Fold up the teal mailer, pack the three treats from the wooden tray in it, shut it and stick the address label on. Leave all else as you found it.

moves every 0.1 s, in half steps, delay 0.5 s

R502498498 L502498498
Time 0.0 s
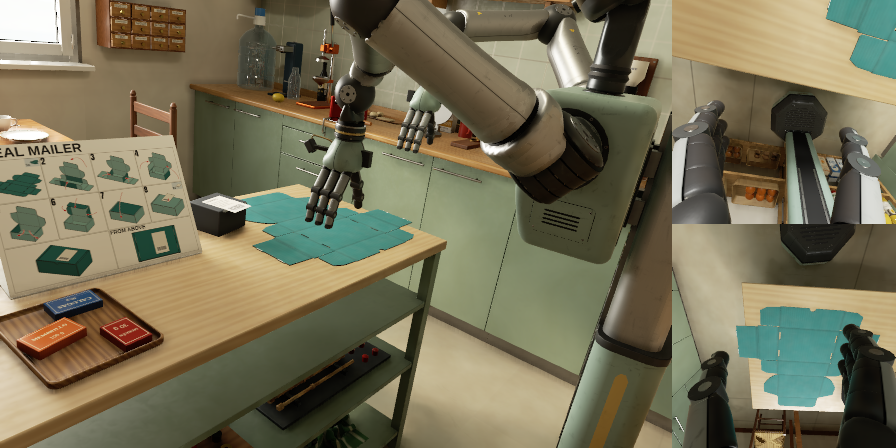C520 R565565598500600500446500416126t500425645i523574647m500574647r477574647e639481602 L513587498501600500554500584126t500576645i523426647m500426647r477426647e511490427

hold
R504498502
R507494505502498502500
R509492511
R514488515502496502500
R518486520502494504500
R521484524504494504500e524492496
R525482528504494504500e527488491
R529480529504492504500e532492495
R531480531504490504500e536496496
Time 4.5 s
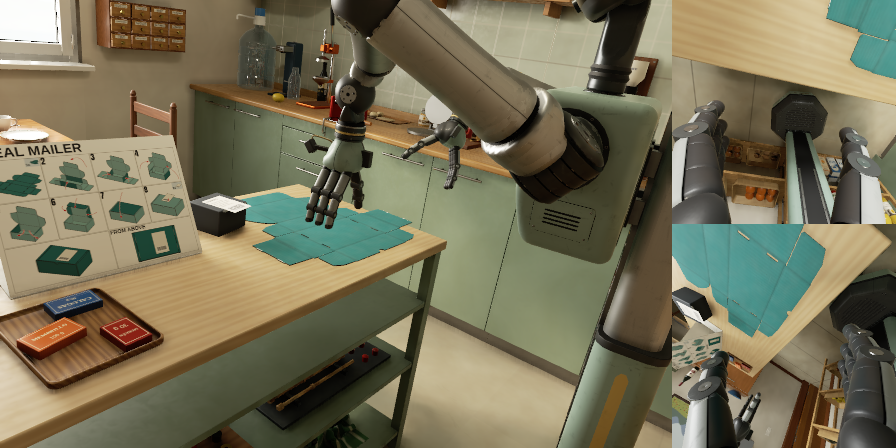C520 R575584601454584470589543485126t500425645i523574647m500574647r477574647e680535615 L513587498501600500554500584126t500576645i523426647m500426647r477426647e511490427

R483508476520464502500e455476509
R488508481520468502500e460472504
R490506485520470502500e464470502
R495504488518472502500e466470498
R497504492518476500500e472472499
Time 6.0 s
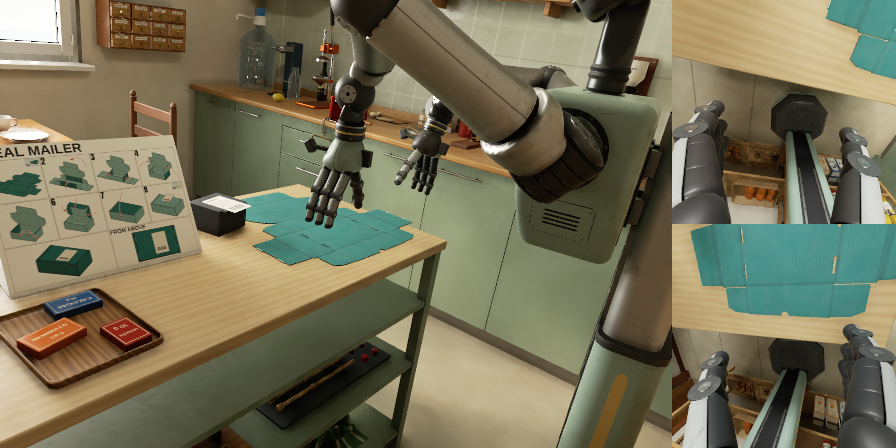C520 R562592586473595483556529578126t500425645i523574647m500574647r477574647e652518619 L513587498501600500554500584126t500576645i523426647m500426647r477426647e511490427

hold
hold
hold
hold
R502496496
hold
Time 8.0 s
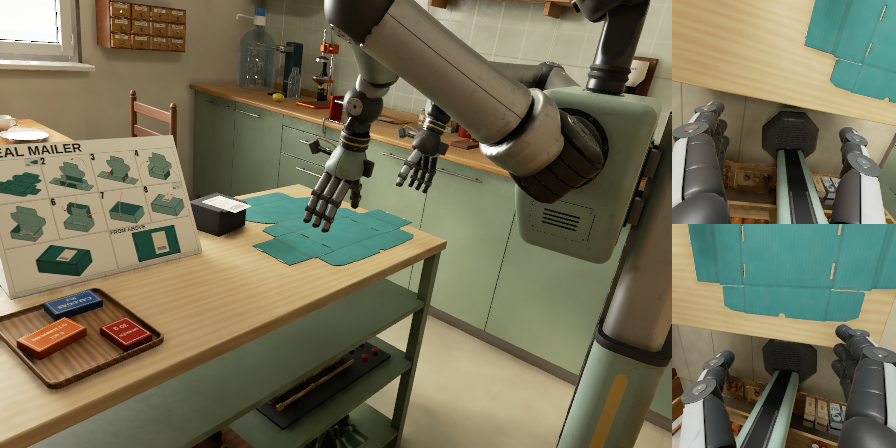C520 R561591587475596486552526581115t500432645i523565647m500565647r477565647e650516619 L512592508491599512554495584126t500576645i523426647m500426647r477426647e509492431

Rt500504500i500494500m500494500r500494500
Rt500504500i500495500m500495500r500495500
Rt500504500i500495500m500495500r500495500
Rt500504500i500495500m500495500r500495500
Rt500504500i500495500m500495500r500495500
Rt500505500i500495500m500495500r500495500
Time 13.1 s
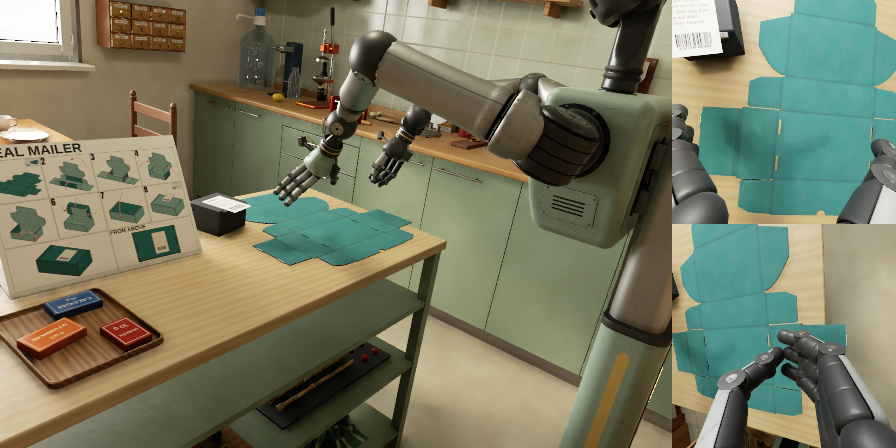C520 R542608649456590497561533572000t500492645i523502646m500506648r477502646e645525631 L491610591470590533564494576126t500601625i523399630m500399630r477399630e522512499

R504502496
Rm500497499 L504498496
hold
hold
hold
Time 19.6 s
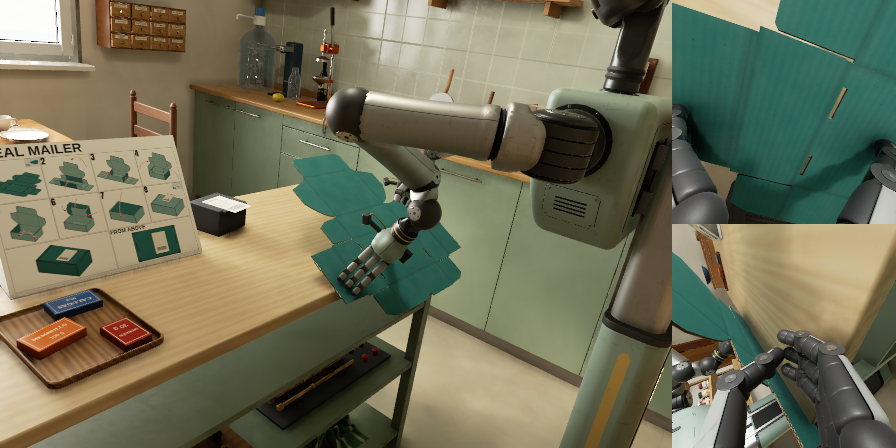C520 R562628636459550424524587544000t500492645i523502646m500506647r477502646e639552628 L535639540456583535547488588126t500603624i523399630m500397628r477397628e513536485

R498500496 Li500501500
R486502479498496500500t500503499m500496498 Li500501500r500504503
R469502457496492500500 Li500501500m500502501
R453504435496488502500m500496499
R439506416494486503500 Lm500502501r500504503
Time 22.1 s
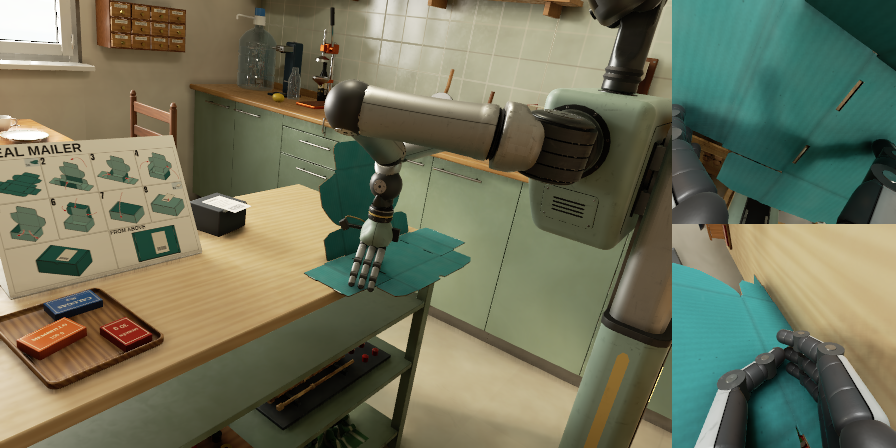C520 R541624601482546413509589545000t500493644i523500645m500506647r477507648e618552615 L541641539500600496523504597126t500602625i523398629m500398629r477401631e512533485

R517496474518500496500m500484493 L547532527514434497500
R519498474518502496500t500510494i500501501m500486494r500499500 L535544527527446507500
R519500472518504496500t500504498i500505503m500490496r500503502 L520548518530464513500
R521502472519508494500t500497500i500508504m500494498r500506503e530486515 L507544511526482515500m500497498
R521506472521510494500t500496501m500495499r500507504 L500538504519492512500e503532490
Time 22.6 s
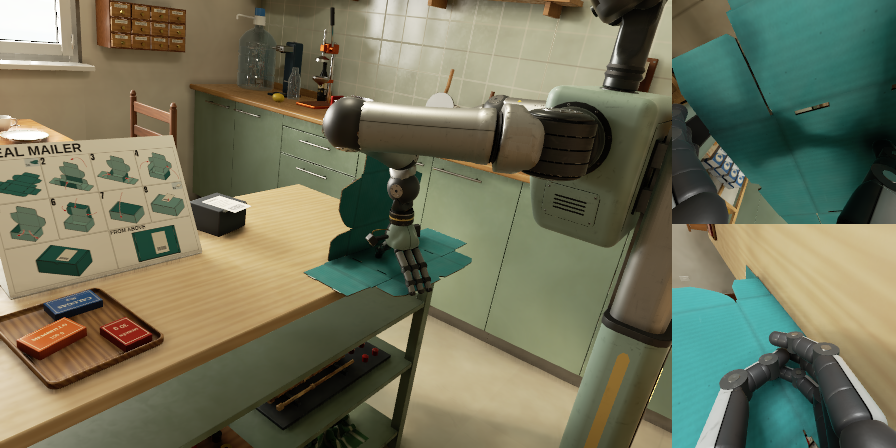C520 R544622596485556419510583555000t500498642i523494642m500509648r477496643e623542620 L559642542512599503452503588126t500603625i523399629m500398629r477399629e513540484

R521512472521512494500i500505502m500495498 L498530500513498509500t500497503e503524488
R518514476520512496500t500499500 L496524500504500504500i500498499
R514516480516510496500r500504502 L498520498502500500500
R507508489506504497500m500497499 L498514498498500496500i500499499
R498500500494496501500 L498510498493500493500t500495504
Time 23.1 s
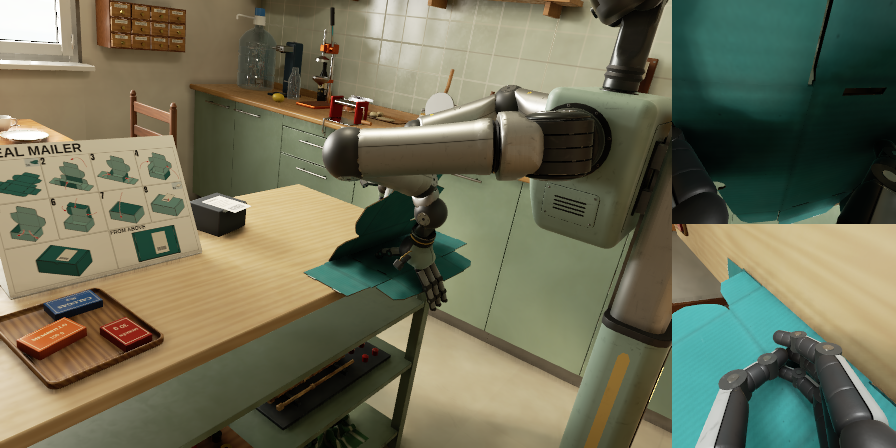C520 R549622589484570430516572568000t500495643i523499645m500508648r477497643e630535625 L565649549495594534427473563126t500603624i523399629m500399629r477398629e513553481

R487494511482490504500 L500502496489498487500i500502502
R482490522476486504500 L501496494482498482500
R475494533471486507500 L499488492472502479500
R470498541469490507500 L497482486463508478500t500494504i500502502
R469506546467496508500t500502500m500497499 L486476477455524477500i500503502
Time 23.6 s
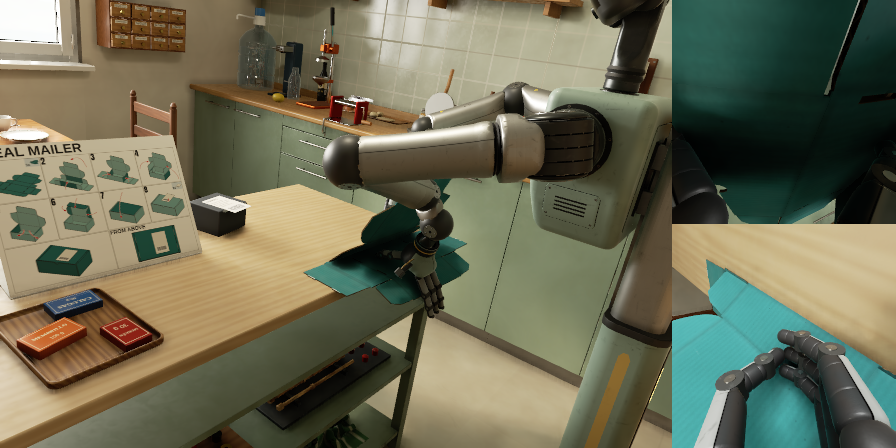C520 R551624586482578440522563575000t500492644i523502646m500507647r477499644e635532628 L565651549490591540429465561126t500604624i523396627m500397628r477398629e514557479

R469512546467500508500 L474470466449540475500t500495504
R474520539473504507500 L458478462456558484500t500495504i500500499
R479524534481510506500 L444492462468574497500i500499499
R489526525488512503500 L434502469479582506500
R494526521494514501500m500496498 L429506475485584510500e507464525
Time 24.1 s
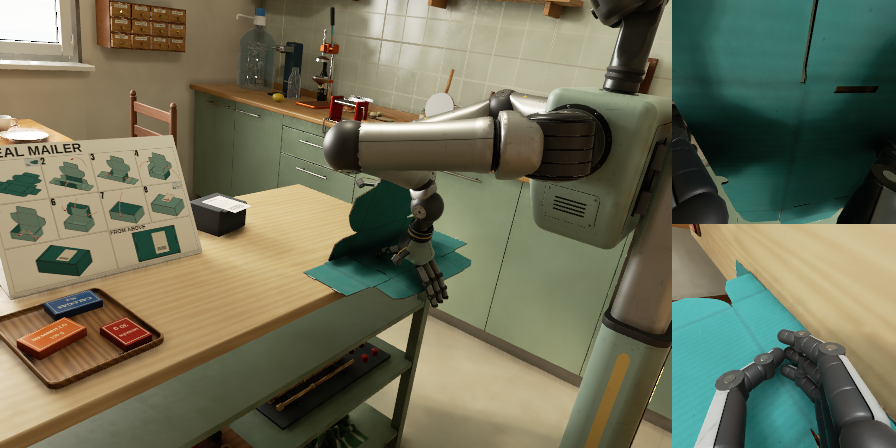C520 R546622593485562423512578561000t500492644i523502646m500507648r477501645e627538623 L565647548500597526428482567126t500603624i523397628m500397628r477398629e513550483

R511518531502516500500 L430510487489580507500
R531508547508516497500 L431510497488578505500
R542498558512516497500e544476540 L442512506490570503500
R544498556514516497500 L451514509492560503500
R544498552515518494500 L466518506496542500500
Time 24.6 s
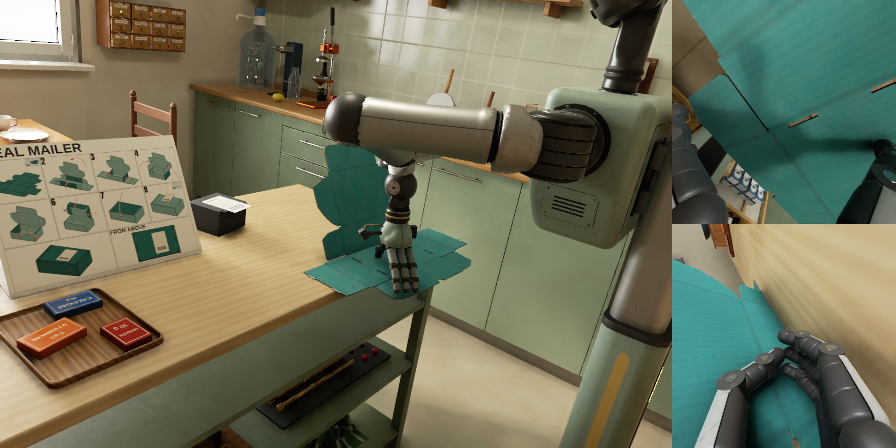C520 R539627604478543413511590542000t500493644i523502646m500507648r477502646e617556613 L551641539505600495483506598126t500602625i523399629m500397628r477398629e513538486

R545500548515522492500 L482520500498522498500
R547498543519528490500 L492518497496510500500
R546496535521532488500
R531494523513524493500
R513496507506510497500 Lm500501501
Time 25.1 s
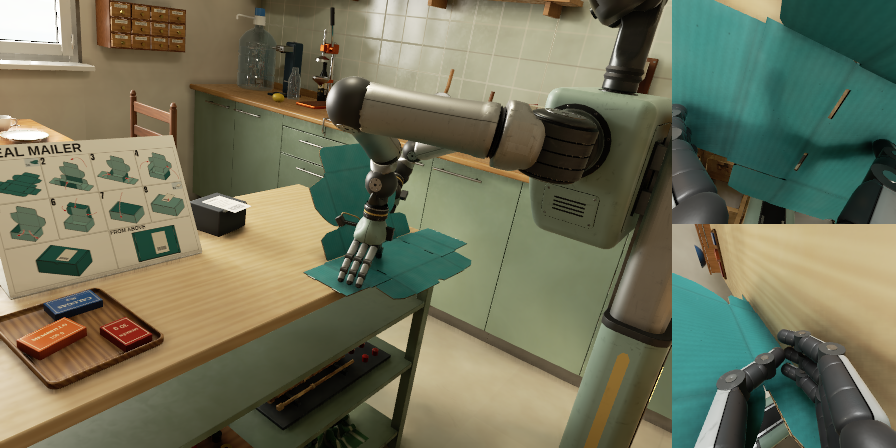C520 R547629617466551421520586547000t500493644i523502646m500507647r477502646e627553622 L535641542497600497544504590126t500602625i523399629m500397628r477398629e513531486

R500500498 Lt500496505
Li500499499
L499514494t500495505r500501501
Lm500501501
hold
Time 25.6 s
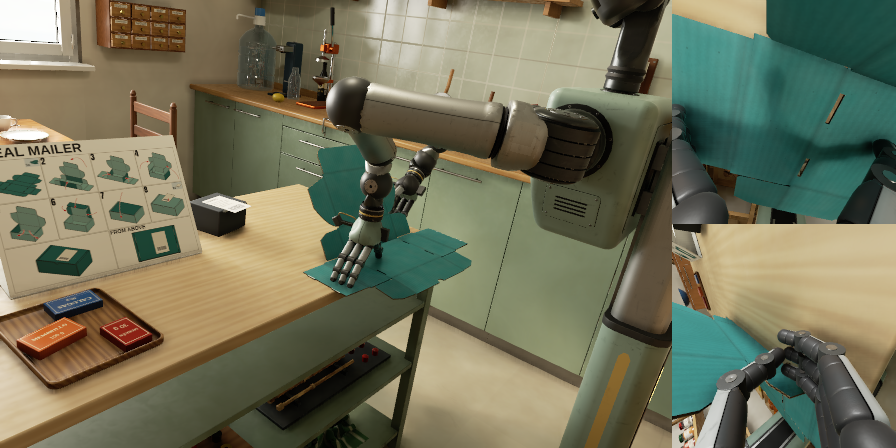C520 R557629627454564438537577552000t500493644i523502646m500507647r477502646e651547633 L534642542498600499549501587126t500602625i523398629m500397628r477397628e512532483

R500500500 Lt500494505m500502501
Lr500502501
hold
Rt500501499 Li500498499
hold
R512500495502506498500 Lt500493506
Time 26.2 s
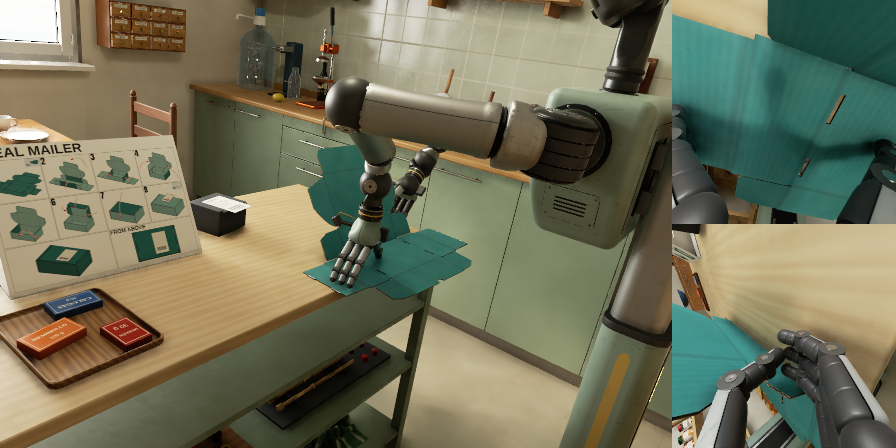C520 R557629627454564438538577552000t500493644i523502646m500507647r477502646e652547633 L533642542499600499550501587126t500603625i523398629m500397628r477397628e512532483

R537502486505522493500 Li500501501
R553496472509536491500 Lt500492506i500502501m500499500
R554482458509544491500
R540472443509546491500 Lr500499500
R529472427507546491500i500498500m500495499r500498500 Lm500501500
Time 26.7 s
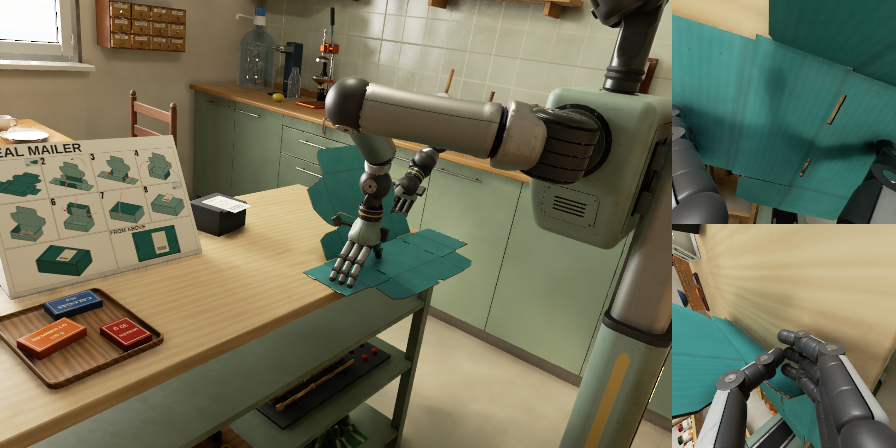C520 R557630627454564439538576552000t500493644i523502646m500507647r477502646e651547633 L533642542499600499550502587126t500604624i523396627m500399629r477398629e512532483

R511474416505546491500
R497480414503544492500
R479486418503542492500 Lm500501501r500502501
R464496427503544492500 Lm500501500
R454506441503546492500
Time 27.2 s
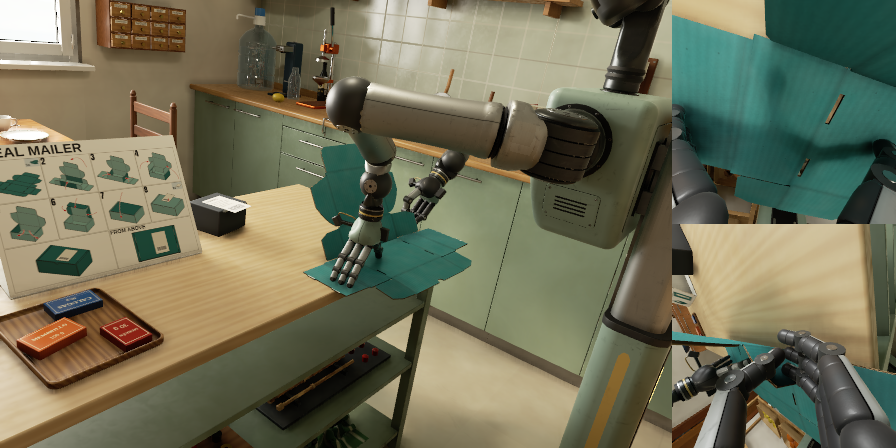C520 R569626618442573463561569539000t500492644i523502646m500507647r477503646e679547635 L534642542499600499550501587126t500602625i523398628m500397628r477397628e512532483

R445518457501548490500t500504499i500501500m500496498r500500499 Lr500502501
R445524476501548492500t500505498i500500499m500495497r500500499e378514487
R449524491501544494500t500506498r500499499 Lm500499499
R472512501499532494500t500507498i500499499m500493497 Lt500493506
R518484496499510492500t500507498
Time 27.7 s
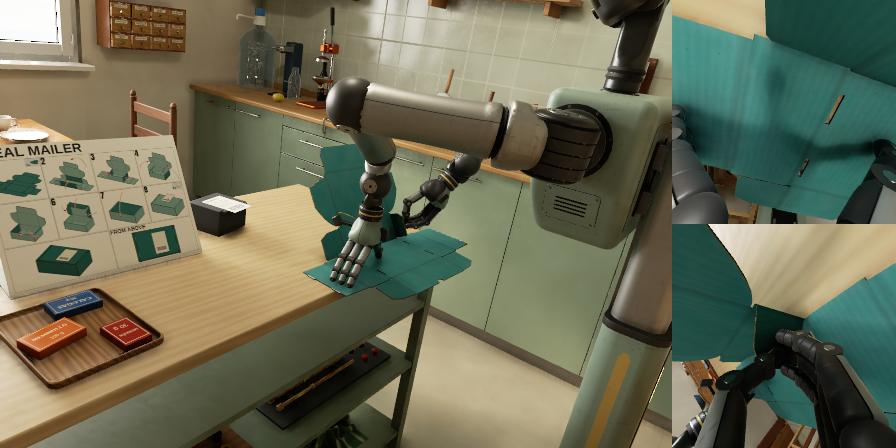C520 R565623598438578491577562512000t500492644i523501646m500506648r477501646e678549635 L533642542499600499550501587126t500602625i523398629m500398629r477397628e512532483

R547462491499496492500t500506498 Lm500499499
R547466489499496492500t500501499i500503501m500497498r500503501
R537478488499500490500t500497500i500506501m500499498r500506501 Li500499499m500498498r500500499
R531484487499502490500t500491501i500511502m500504499r500511501 Lr500499499
R531484487497504492500t500495501i500506501m500501499r500506501
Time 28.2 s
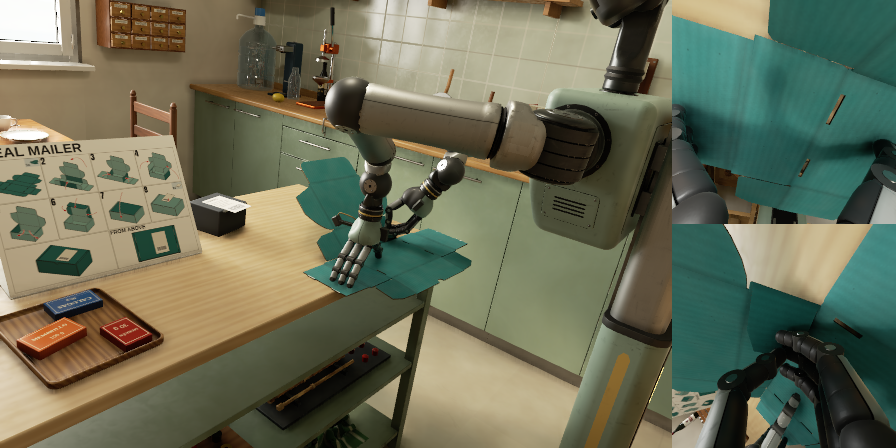C520 R554628594444582512580557483000t500494643i523500645m500507648r477500645e653552632 L533642542499600499550502587126t500603624i523398629m500399629r477398629e512532484

R531486487497504492500t500494501i500506501m500504500r500506501
R531492485495506492500 Lr500499499
R526496479493508495500t500495501i500506500m500505500r500506500 Lt500492507
R524502477490508497500t500498500i500503500m500502500r500503500 Lm500497498
R522506476488510497500t500495500i500505500m500504500r500505500 Lr500499499
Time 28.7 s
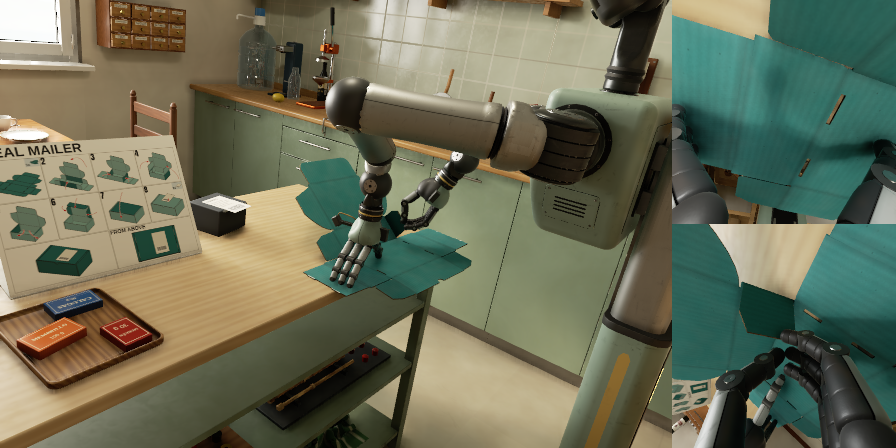C520 R566620591450586510585551483001t500490644i523507646m500509647r477507646e654546633 L533642542499600499550502587126t500603624i523398629m500399629r477398629e512532484

R521508474488510499500t500498500i500502500m500502500r500502500 Lm500498498
R521508474488510499500t500495500i500505500m500505500r500505500 Lm500501501
R523510473488512499500t500498500i500502500m500502500r500502500 Lm500502501r500499499
R523510473486512499500t500495500i500505500m500504500r500505500 Li500498499
R523510473486510499500t500498500i500502500m500501500r500502500 Lt500491507m500501501
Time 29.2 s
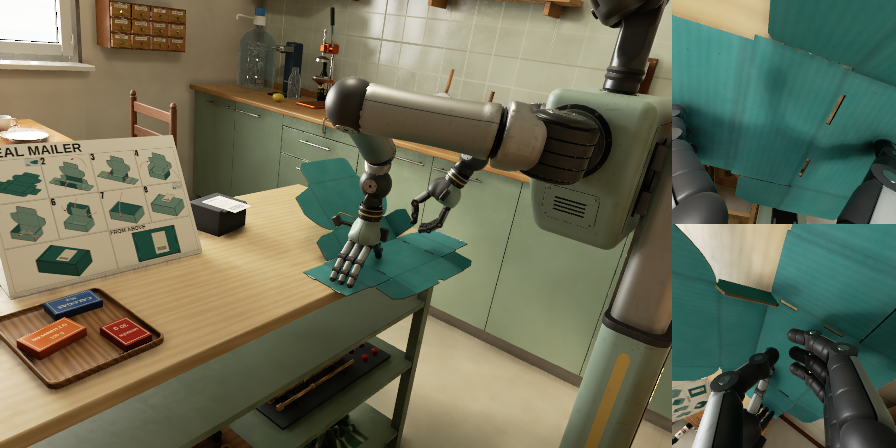C520 R573620586455589507585545474011t500485645i523513647m500514647r477513647e655545634 L533642542499600499550502587126t500603624i523398629m500396627r477398629e512532484

R522510476488510499500t500495500i500504500m500505500r500505500
R521508474490510499500t500498500i500501500m500502500r500502500 Li500502501
R519508472492510499500t500495500i500504500m500505500r500504500e494502499 Lm500501501
R519510470496510498500t500498500i500502500m500502500r500501500
R517508468496508500500t500495500i500505500m500504500r500504500 Lm500502501
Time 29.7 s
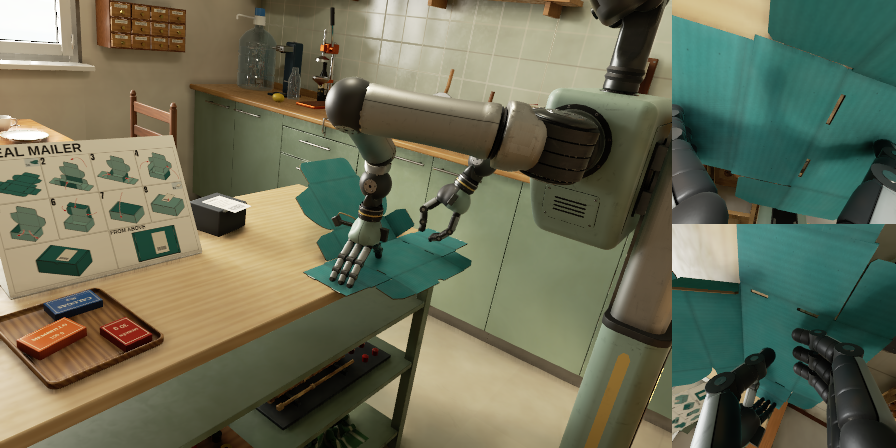C520 R579622579456590501582541460021t500480645i523519647m500518647r477519647e657548634 L533642542499600499550501587126t500603624i523396627m500398629r477398629e512532483

R517508468496508500500t500498500i500502500m500501500r500502500
R517510470498508498500t500495500i500505500m500504500r500505500 Lm500502501
R517510470498508496500t500498500i500502500m500502500r500502500
R515510468495508492500t500496500i500504500m500505500r500504500e459488494
R511510475495506492500t500493500i500506500m500507500r500507500e461476494
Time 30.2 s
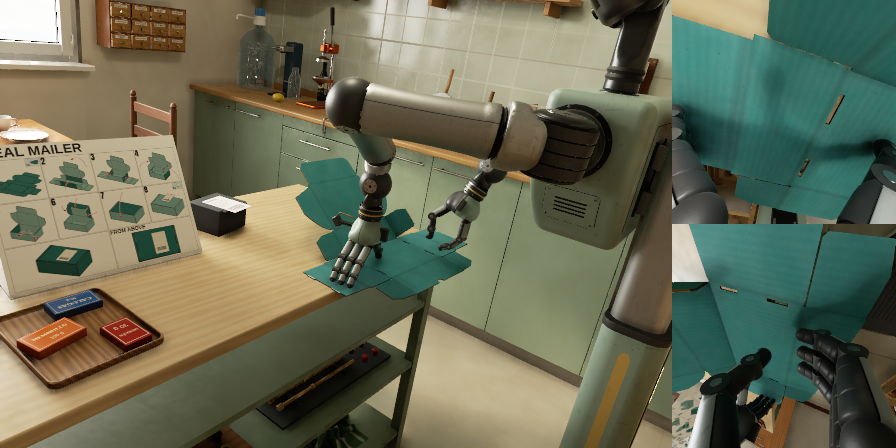C520 R584625572456590498578537450029t500476645i523522647m500523647r477522647e657550633 L533642542499600499550501587126t500603625i523398628m500397628r477397628e512532483

R507506487t500490500i500509500m500510500r500510500
Rt500489500i500511500m500511500r500511500 Lm500499500
Rt500490500i500510500m500510500r500510500
Lm500499500
R502500496498502498500t500499500i500500499m500500499r500500499 Lt500491507m500501500
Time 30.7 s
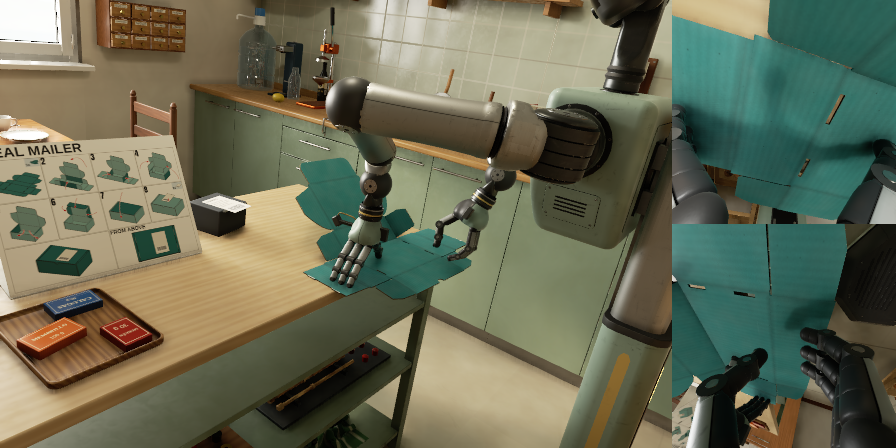C520 R589628563459591498575533442039t500471645i523528647m500528647r477528647e648551631 L533642542499600499550502587126t500603625i523398629m500399629r477398628e512532484

R507504485498504496500t500498500i500502500m500501500r500501500
R512510477497506494500t500497500m500502500r500502500e465494488
R512516477t500494500i500506500m500506500r500506500e467492487
R506520483502504502500t500498500i500501500m500502500r500502500e471500489 Li500499499
R505526491505504510500t500496500i500504500m500504500r500503500e487520487
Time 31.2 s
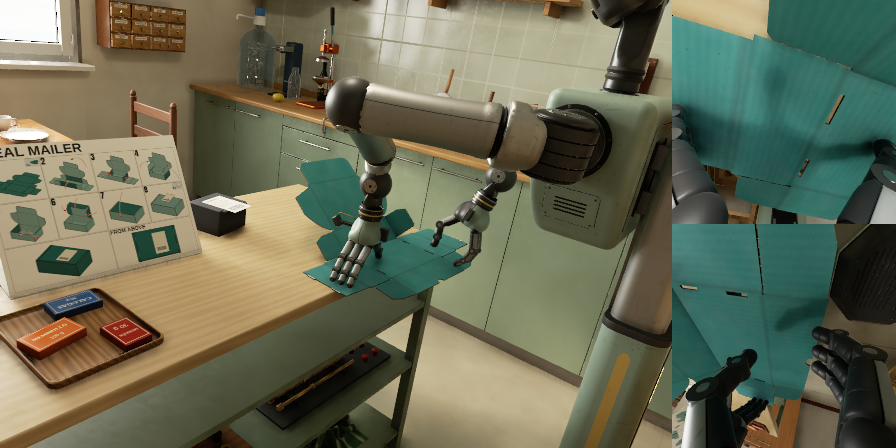C520 R590628563460592498575532442064t500459645i523540647m500540647r477540647e646549631 L533642542499600499550501587126t500603625i523398629m500397628r477398628e512532484

R502528498510504517500t500498500i500502500m500502500
R500530500510502519500t500495500i500506500m500505500r500505500
R498530502510502519500t500498500i500502500m500502500r500502500
R493528507512502517500t500495500i500504500m500504500r500505500 Lt500492508
R485522514511500513500t500493500i500506500m500507500r500507500
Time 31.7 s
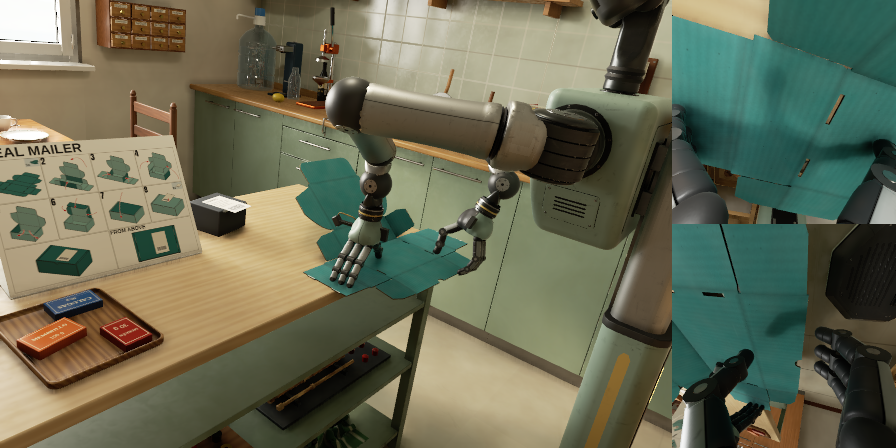C520 R592632558461592499573530438071t500455645i523543647m500544647r477544647e638549628 L533642542499600499550501587126t500602625i523398629m500398629r477398628e512532484

R478512522507500507500t500493500i500507500e540494514
R472498525 Lm500499499
R474484521 Lt500491507
R479474514
R487462507493500495500 Li500498499m500499499
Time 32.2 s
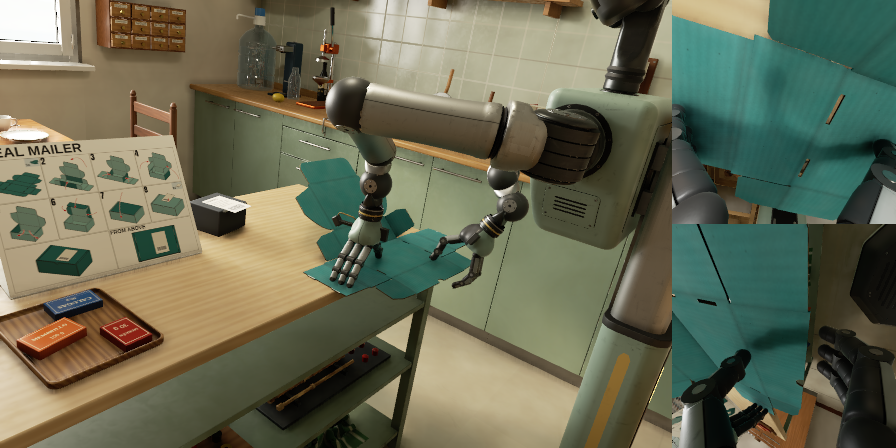C520 R591641560447584509565547441080t500451645i523548647m500548647r477548647e642560627 L533642542499600499550501587126t500603625i523398629m500398629r477398628e512532484

R488452505491500489500t500503500
R489446509488502483500t500507500i500496500m500497500r500497500 Lt500492506
R485446512488502481500t500513500i500493501m500494501r500493501 Li500502501m500499499
R480448516492502483500t500518499i500489501m500490501r500489501
R476452521494502485500t500516499
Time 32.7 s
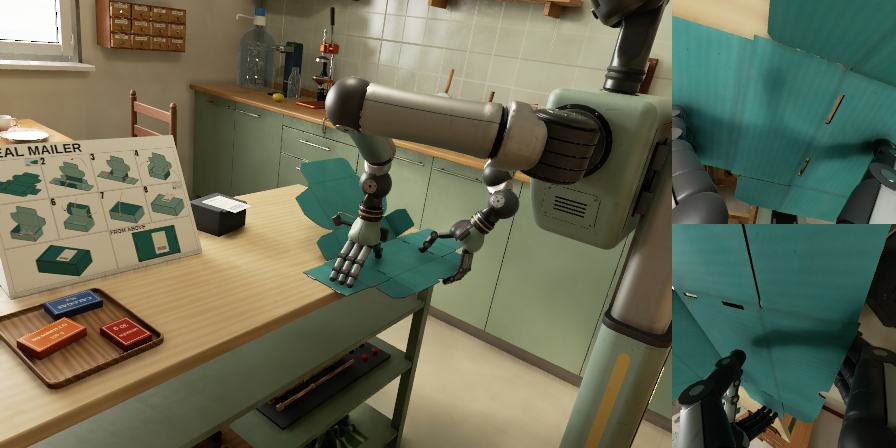C520 R585638565446583510565549441092t500445645i523555647m500555647r477554647e647557629 L533642542499600500550501587126t500602625i523398629m500398629r477398628e512532483

R469458527497502488500t500514498i500491500m500491500r500490500
R463466530499504492500t500506499i500496500m500495500r500493500 Lt500491507
R459476534504504496500t500505499i500495500m500495500r500493500
R457486535510504499500t500499500i500500499m500501499r500501499e477478492
R461496532512504501500t500491501i500491499m500492499r500493499
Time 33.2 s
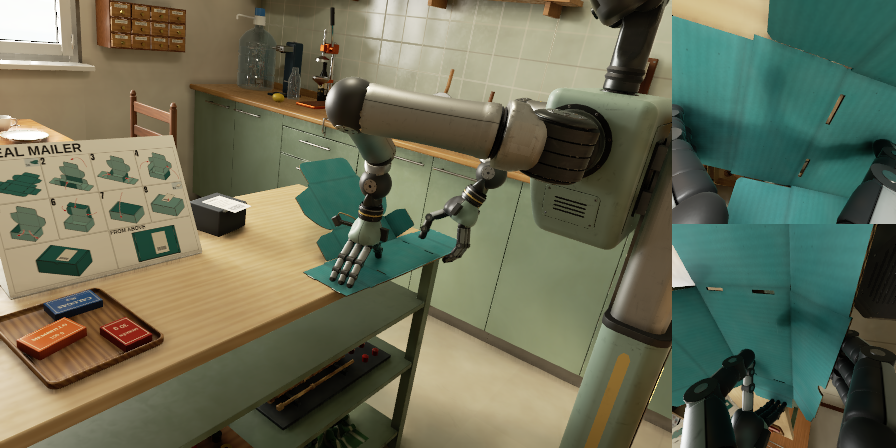C520 R582625568458591502570534437073t500459645i523549647m500549647r477550647e643543631 L533642542499600499550501587126t500603625i523397628m500398628r477398628e512532483

R465502530512504501500t500500501i500499500m500500499r500500499
R470510525510502499500t500506500i500496500m500498500r500498500
R482512516t500509499
R504500498498500498500
R526492479492498499500t500491500i500486500m500490500r500494500
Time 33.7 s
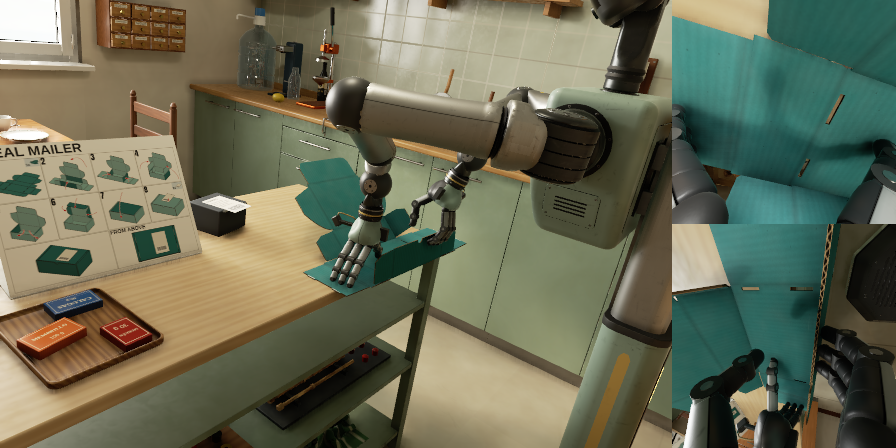C520 R572619576462592506570533436063t500467644i523550647m500548647r477546647e640535630 L533642542499600499549501587126t500603625i523398629m500398628r477398628e512532484

R542496463485498495500i500485500m500489500r500495500
R552506454479498490500i500485500m500490500
R552520454477498488500i500489500m500493500
R551530465476498486500m500499500r500499500
R556530494482500482500i500498500m500502500e541516512 Li500499499
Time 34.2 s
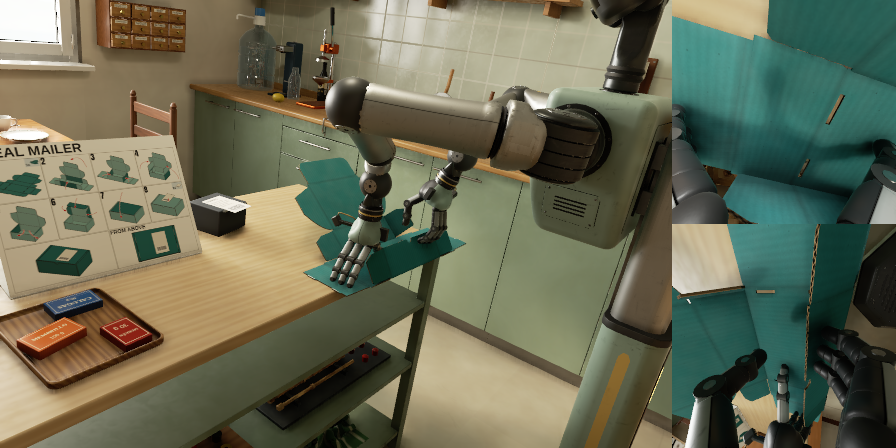C520 R568621580464593510570534437058t500471644i523550646m500546647r477543647e636535628 L533642542499600499549501587126t500603625i523398629m500398628r477398628e512532484

R561524526492500479500i500504500m500503500e546498515
R561516548500500480500i500506500
R558508558504500483500
R555504563507500485500m500501500 Lt500491508
R550504559507500485500
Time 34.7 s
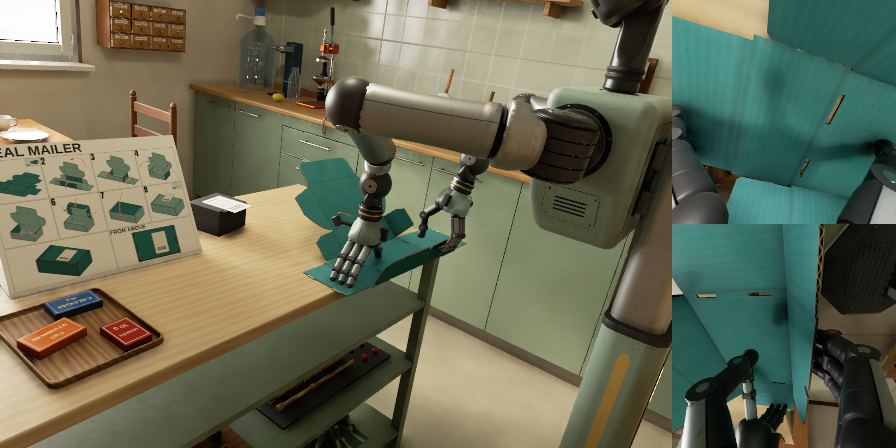C520 R582625569473596491573514433057t500461644i523532646m500535647r477539647e644539631 L533642542499600499549501587126t500603625i523398629m500398628r477398628e512532484

R530502535
hold
hold
hold
hold
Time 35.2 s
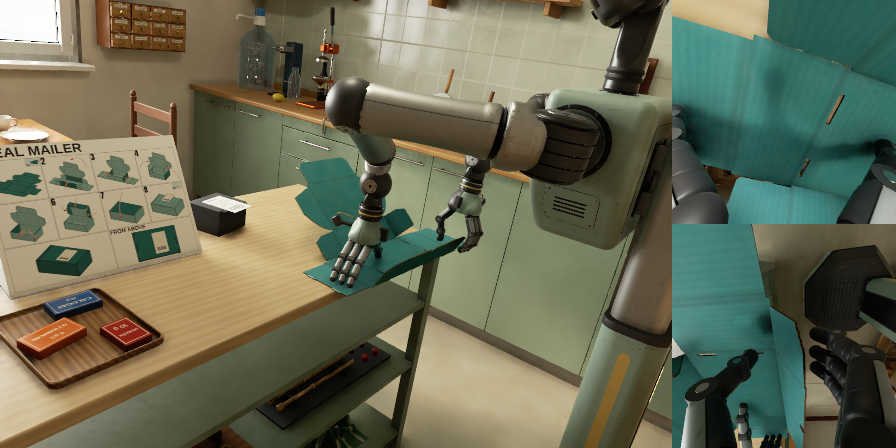C520 R599628584489599492574503433059t500460644i523537646m500537647r477538647e658538635 L533642542499600499549501587126t500603625i523398629m500398628r477398628e512532484

R490492519511500505500e488474497 Lt500491507
R478484539519500510500e486458497
R466476540522500516500
R457470533522500522500
R450468517521500524500
